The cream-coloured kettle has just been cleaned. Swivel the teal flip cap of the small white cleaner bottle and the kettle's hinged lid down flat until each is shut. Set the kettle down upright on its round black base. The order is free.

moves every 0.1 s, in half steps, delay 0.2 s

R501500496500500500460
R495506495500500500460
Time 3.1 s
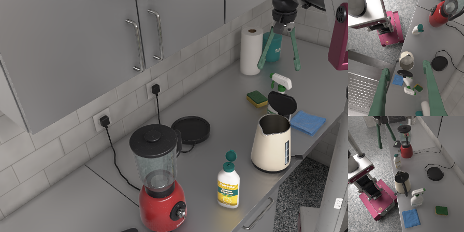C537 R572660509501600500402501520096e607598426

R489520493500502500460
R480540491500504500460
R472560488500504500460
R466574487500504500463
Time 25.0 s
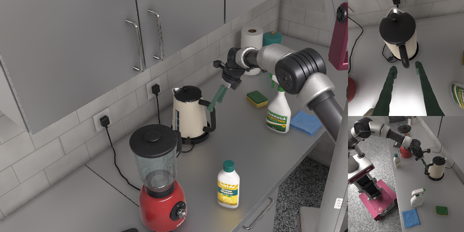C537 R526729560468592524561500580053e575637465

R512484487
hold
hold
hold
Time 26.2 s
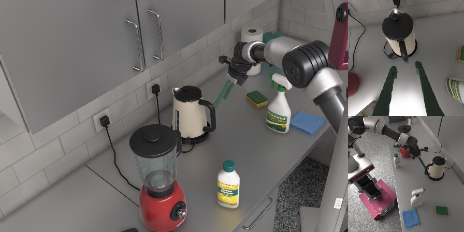C537 R530724557469592524561500580053e578629460

hold
hold
hold
hold
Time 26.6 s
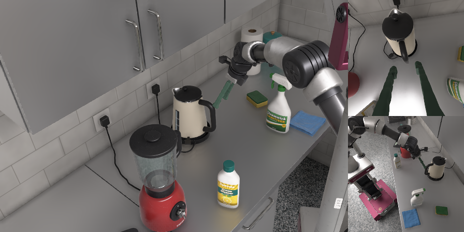C537 R530724557469592524561500580053e578629460

done
